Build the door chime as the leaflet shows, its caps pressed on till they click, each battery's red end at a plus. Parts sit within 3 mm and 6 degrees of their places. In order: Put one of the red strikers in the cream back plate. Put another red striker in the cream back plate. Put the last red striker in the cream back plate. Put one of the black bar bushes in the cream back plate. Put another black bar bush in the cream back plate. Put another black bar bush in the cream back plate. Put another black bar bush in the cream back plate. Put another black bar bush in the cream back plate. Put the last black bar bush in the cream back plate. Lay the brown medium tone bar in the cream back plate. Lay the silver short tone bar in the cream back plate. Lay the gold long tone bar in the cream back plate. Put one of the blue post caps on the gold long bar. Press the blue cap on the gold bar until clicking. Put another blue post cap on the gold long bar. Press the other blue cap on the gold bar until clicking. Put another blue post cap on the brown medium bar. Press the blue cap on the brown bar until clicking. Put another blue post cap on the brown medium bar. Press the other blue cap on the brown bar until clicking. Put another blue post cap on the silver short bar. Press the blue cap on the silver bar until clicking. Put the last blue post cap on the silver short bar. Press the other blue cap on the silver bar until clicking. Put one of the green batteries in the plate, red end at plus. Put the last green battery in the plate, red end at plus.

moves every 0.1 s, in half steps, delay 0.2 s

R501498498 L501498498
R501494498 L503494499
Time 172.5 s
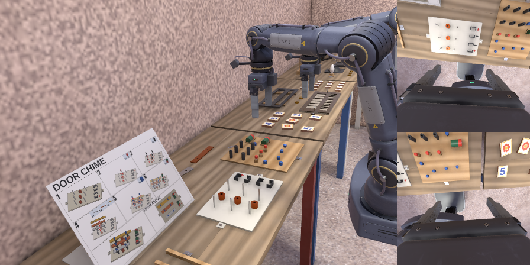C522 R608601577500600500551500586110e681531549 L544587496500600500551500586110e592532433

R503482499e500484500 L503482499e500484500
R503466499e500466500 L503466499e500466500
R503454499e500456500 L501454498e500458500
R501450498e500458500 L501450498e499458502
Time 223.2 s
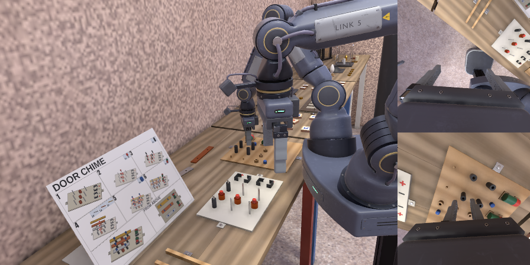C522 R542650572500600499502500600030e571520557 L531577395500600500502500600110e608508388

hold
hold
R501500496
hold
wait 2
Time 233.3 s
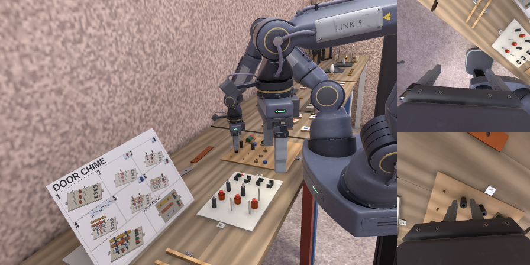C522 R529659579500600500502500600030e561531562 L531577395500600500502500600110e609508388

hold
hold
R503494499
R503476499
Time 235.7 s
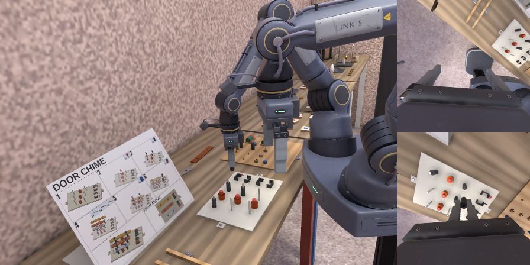C522 R516637494501600500502500600014e560517516 L531577394500600500502500600110e609508388

R487514401
R493522431
R496528460
R499518487
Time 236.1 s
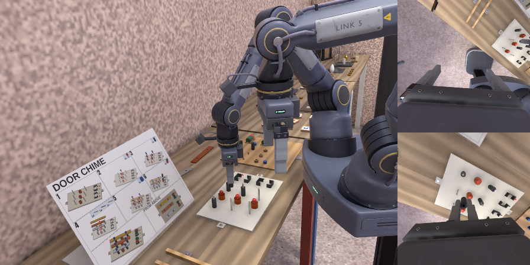C522 R513639474501600500502500600014e556521505 L531577394500600500502500600110e609508388

R501506498
hold
hold
hold
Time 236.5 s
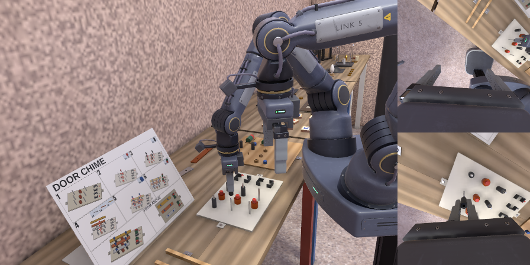C522 R513643471500600500502500600014e554524500 L531577394500600500502500600110e609508388

hold
R502498505
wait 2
R501498503
hold
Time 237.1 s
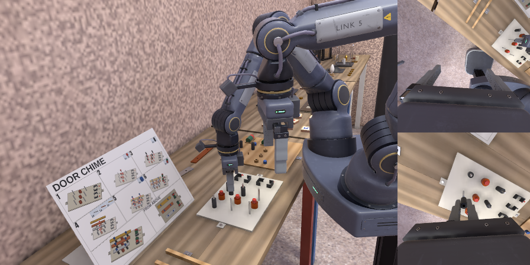C522 R513643471500600500502500600014e554524501 L531577394500600500502500600110e609508388

hold
R500510500
R500518500
R500520500
R501518503
R501524503
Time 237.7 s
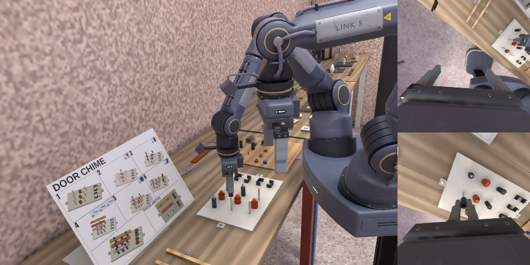C522 R513645471501600500502500600014e552525500 L531577394500600500502500600110e609508388

R502530501
R502536501
R502538501
R501534503
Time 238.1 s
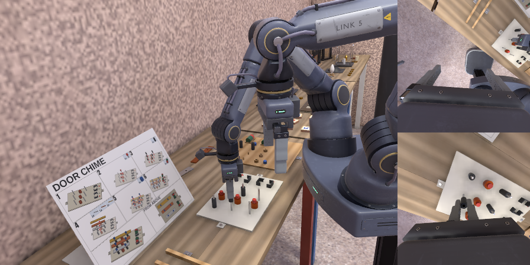C522 R513651471501600500502500600014e550528498 L531577394500600500502500600110e609508388

R501526503
R502514501
hold
hold
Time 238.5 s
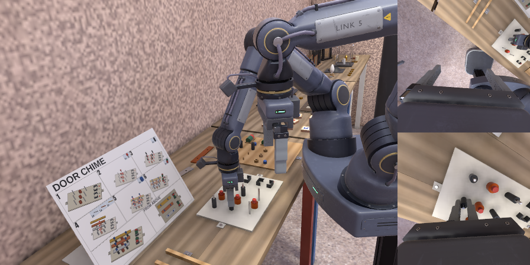C522 R513659471501600500502500600014e546533495 L531577394500600500502500600110e609508388

R503498503500500500511
hold
hold
hold
R502496501
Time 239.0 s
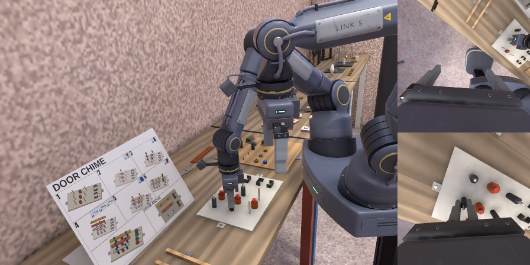C522 R513659471500600500502500600014e546533495 L531577394500600500502500600110e609508388

R502476501
R503454503
R507442516
R512442535500500500505
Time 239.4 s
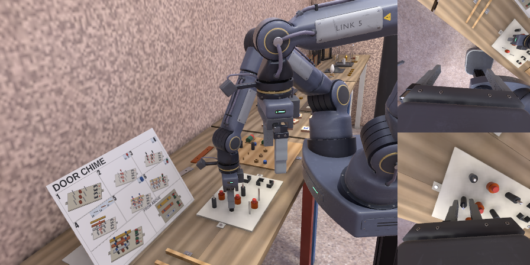C522 R513657471501600500502500600025e547532496 L531577394500600500502500600110e609508388

R522456566
R532476594
R536490606
R535496608
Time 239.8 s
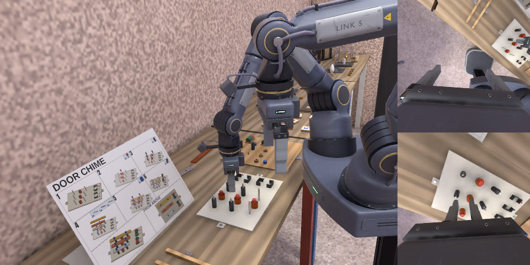C522 R515645479500600500502500600029e553523505 L531577394500600500502500600110e609508388

R537498609
R538498607
R536498606
R537500609
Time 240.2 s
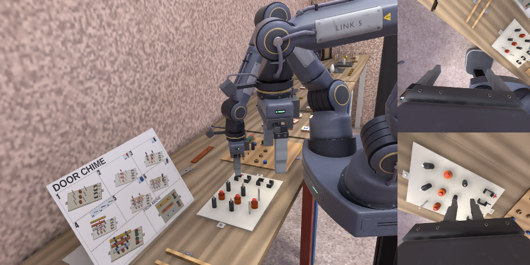C522 R523644502500600499502501600030e558518520 L531577394500600500502500600110e609508388

R537500609
R536500606
R536498606
R536498606
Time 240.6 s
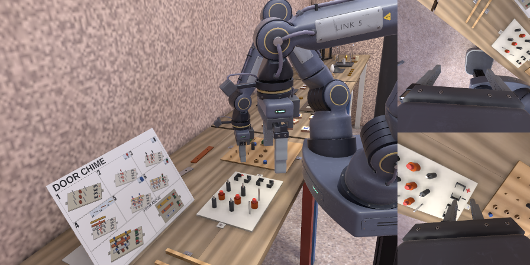C522 R531644526500600499502501600030e565515535 L531577394500600500502500600110e609508388

R536500606
R536500606
R536500606
R535500604
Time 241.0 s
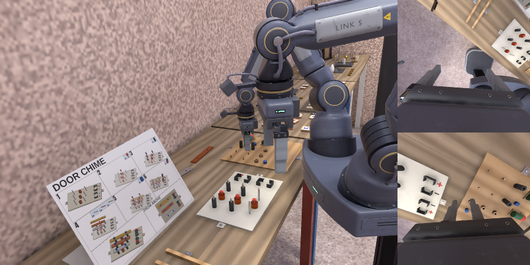C522 R539644553500600499502501600030e575516551 L531577394500600500502500600110e609508388

R534506605
R534514601
R526524570
R515528538
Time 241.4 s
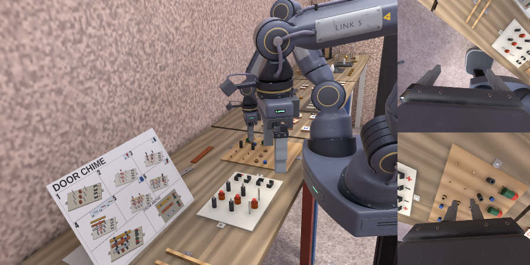C522 R546645573500600499502501600030e579517557 L531577394500600500502500600110e608508388

R507520516
hold
hold
hold
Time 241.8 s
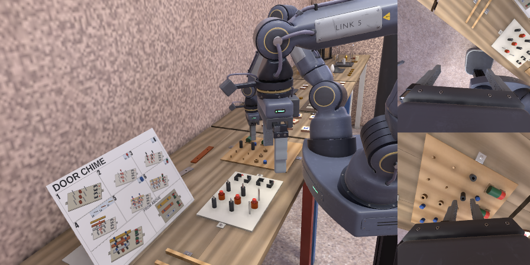C522 R549650584500600500502500600030e578522564 L531577395500600500502500600110e608508388

hold
hold
R501498496
R502498494
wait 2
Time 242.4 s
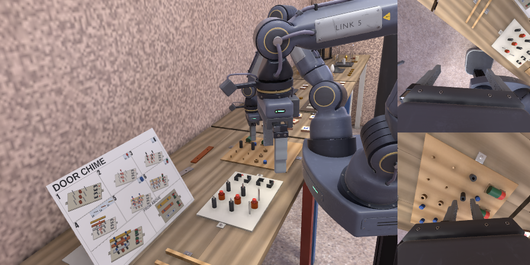C522 R549650583500600500502500600030e578521563 L531577395500600500502500600110e608508388

hold
R500516500
R500532500
R500538500
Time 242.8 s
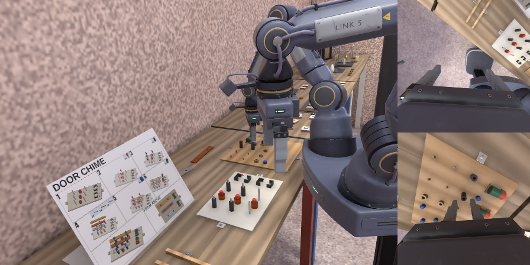C522 R549650583500600500502500600030e578521563 L531577395500600500502500600110e608508388

R500534500
R503518499
R503506499
hold
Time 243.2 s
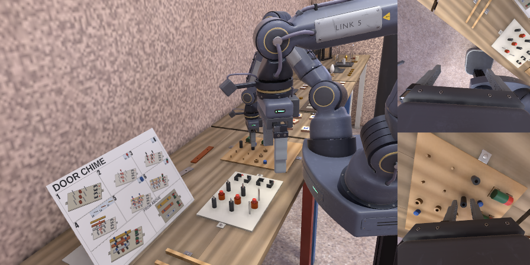C522 R549659583501600500502500600030e572527567 L531577395500600500502500600110e608508388

R503498499500500500470
hold
hold
hold
hold
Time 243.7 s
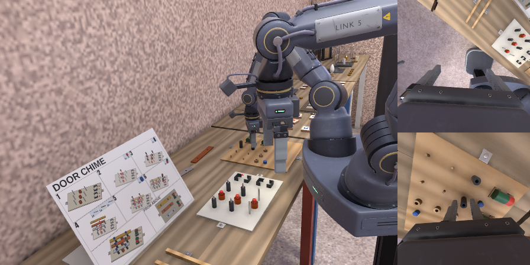C522 R549659583501600500502500600030e572527567 L531577395500600500502500600110e608508388

hold
R502496501
R502476501
R501452498
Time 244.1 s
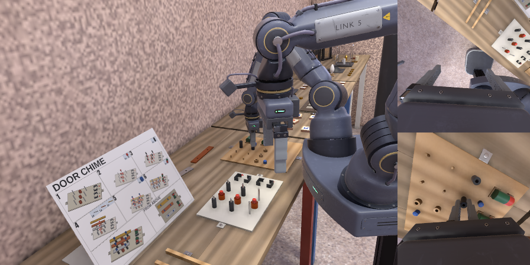C522 R549658583501600500502500600014e572527567 L531577395500600500502500600110e608508388

R500426489
R499410474
R496424443
R493452412
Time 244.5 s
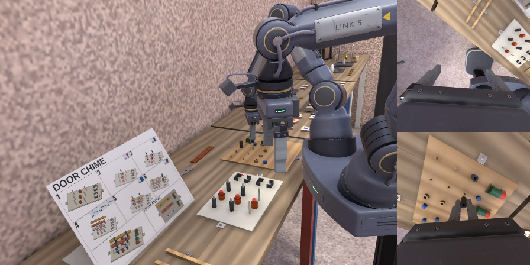C522 R549646582500600500502500600014e578520562 L531577395500600500502500600110e609508388

R489474395500500500500
R489488391
R489496389
R491500391
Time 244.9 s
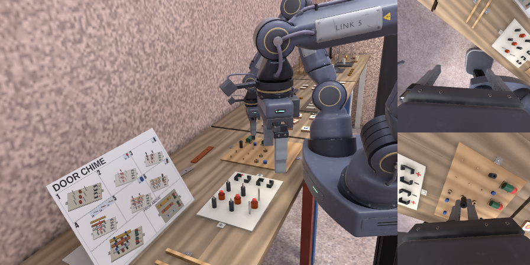C522 R546637559500600500502500600014e587512551 L531577394500600500502500600110e608508388

R491500391
R489500391
R489498389
R489498389
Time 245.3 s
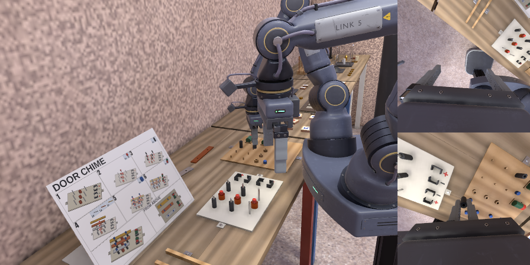C522 R544637538500600500502500600014e584511546 L531577394500600500502500600110e608508388

R489500389
R489500389
R489500391
R491502391
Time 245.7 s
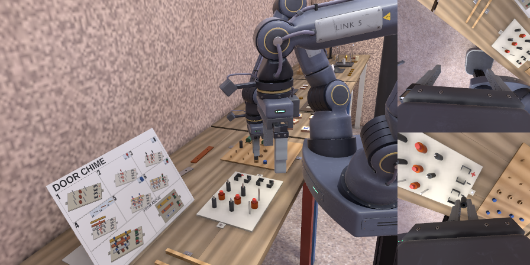C522 R541637514500600500502499600014e576510536 L531577394500600500502500600110e608508388

R491506391
R490514398
R493524429
R497528463
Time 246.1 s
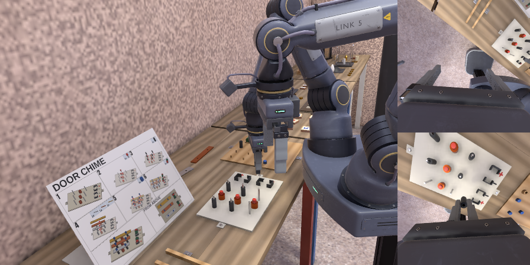C522 R539639487501600500502499600014e566513517 L531577394500600500502500600110e609508388

R499518487
R500506500
hold
hold
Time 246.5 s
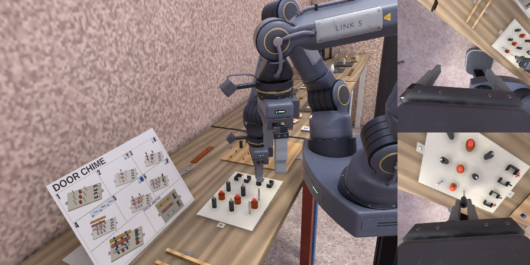C522 R538643482500600500502500600014e563515511 L531577394500600500502500600110e609508388

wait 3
R503498503
hold
R501500503
hold
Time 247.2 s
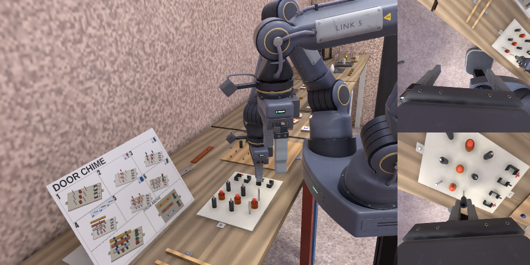C522 R538643482500600500502500600014e562515511 L531577394500600500502500600110e609508388

hold
R502510501
R500520500
R499520502
R501518503
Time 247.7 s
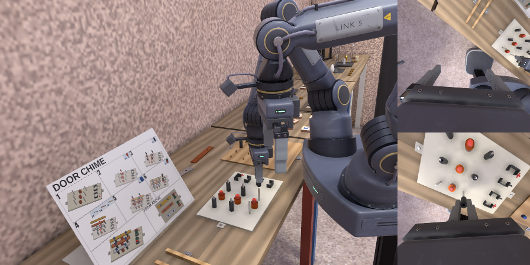C522 R538644482500600500502500600014e562516510 L531577394500600500502500600110e609508388

R504522501
R502530501
R502538501
R502540501
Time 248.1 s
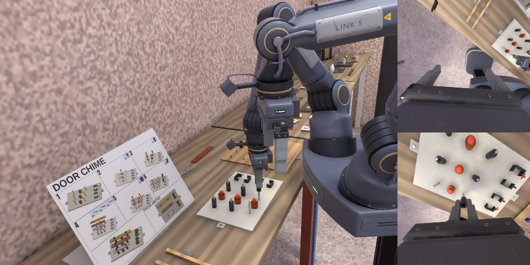C522 R538650482500600500502500600014e557520506 L531577394500600500502500600110e609508388

R502534501
R502526501
R502512501
hold
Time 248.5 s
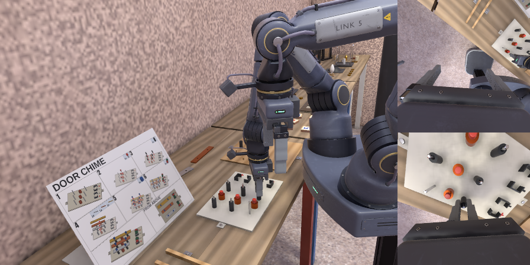C522 R538658482500600500502500600014e553524502 L531577394500600500502500600110e609508388

R501500503
hold
R501500503500500500511
hold
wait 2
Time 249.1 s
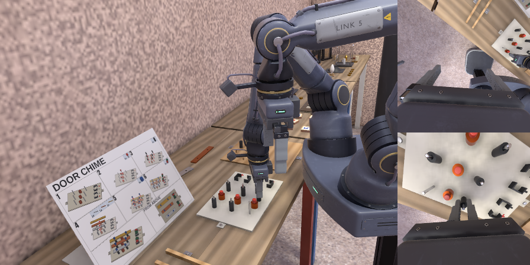C522 R538659482500600500502500600014e552525501 L531577394500600500502500600110e609508388

R502500501
hold
R502496501
R502476501
R502454505
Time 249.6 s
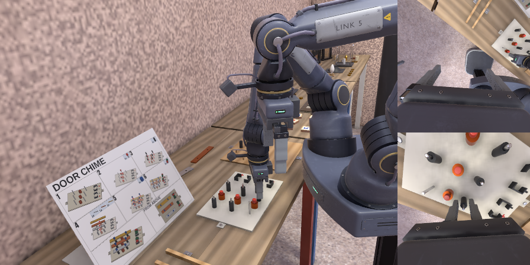C522 R538659482500600500502500600025e552525500 L531577394500600500502500600110e609508388

R502442529
R501440558500500500505
R501456586
R501478603
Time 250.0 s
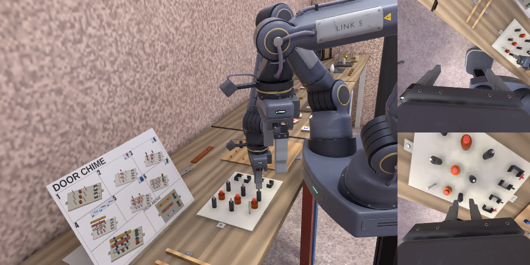C522 R538649486500600500502500600025e557519508 L531577394500600500502500600110e609508388

R500492611
R501498614
R502498612
R502498612
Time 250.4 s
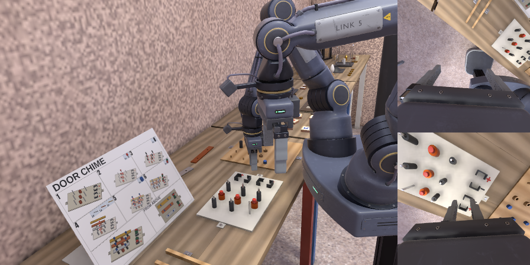C522 R537644509500600500502500600030e564515526 L531577394500600500502500600110e609508388

R500500611
R500500611
R499498613
R502498612
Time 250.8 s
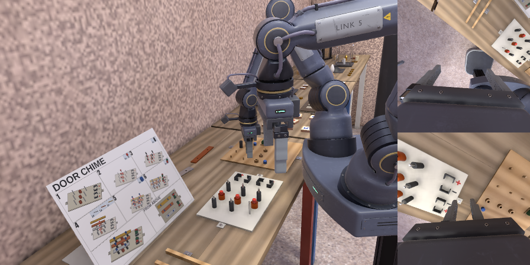C522 R537644534500600499502500600030e569515542 L531577394500600500502500600110e609508388

R501500614
R500500611
R500500611
R500500610
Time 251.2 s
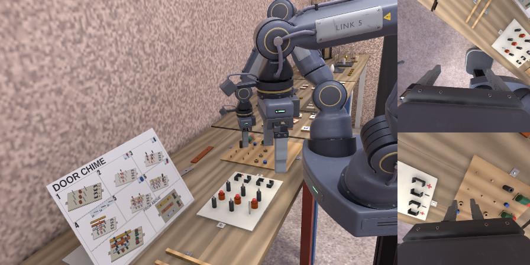C522 R537644559500600499502500600030e575517554 L531577394500600500502500600110e609508388

R500506610
R500514605
R500524573
R502530539
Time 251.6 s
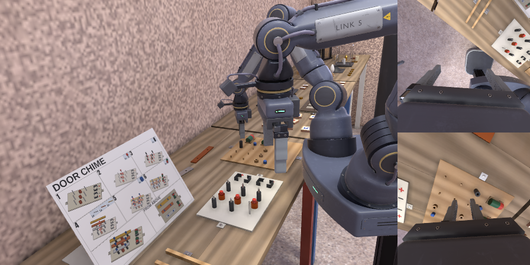C522 R537645583501600500502500600030e577521563 L531577395500600500502500600110e609508388

R501518513
R501504503
hold
hold
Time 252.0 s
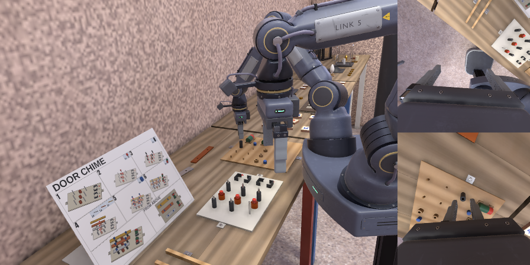C522 R536650591500600500502500600030e574527568 L531577395500600500502500600110e609508388

hold
hold
hold
R501498496
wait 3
